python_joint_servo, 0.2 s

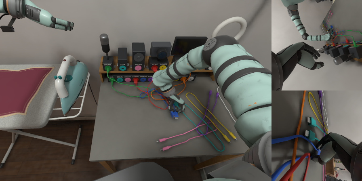R joints 86 45 -133 76 150 -97 172, 357 -351 0, -47 21 -86, -53 -85 8, 4, tips 13 27 90, 15 50 92, 6 37 62. L joints 84 32 -32 46 147 -100 -101, 636 48 381, 53 -66 -53, 78 63 0, 20, tips 13 -23 105, 18 -55 105, 4 -56 105. Torso joints 267. Base. Head -19 46. Camera 121 -26 607, 57 -22 -79, -32 -95 3
right.servo_j([1.506, 0.788, -2.323, 1.318, 2.621, -1.689, 3.000])
right.gripper.move(0.004)
right.move_thumb(0.013, 0.027, 0.090)
right.move_index(0.015, 0.050, 0.092)
right.move_middle(0.006, 0.037, 0.062)
left.servo_j([1.461, 0.555, -0.554, 0.811, 2.566, -1.750, -1.766])
left.gripper.move(0.020)
left.move_thumb(0.013, -0.023, 0.105)
left.move_index(0.018, -0.055, 0.105)
left.move_middle(0.004, -0.056, 0.105)
torso.move(0.267)
base.move(0.000, 0.000, 0.000)
head.move(-0.332, 0.811)

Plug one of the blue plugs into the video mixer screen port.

right.servo_j([1.503, 0.784, -2.324, 1.316, 2.622, -1.689, 3.001])
right.gripper.move(0.000)
right.move_thumb(0.015, 0.031, 0.089)
right.move_index(0.016, 0.045, 0.090)
right.move_middle(0.006, 0.037, 0.059)
left.servo_j([1.463, 0.554, -0.555, 0.808, 2.566, -1.751, -1.766])
left.move_index(0.018, -0.056, 0.106)
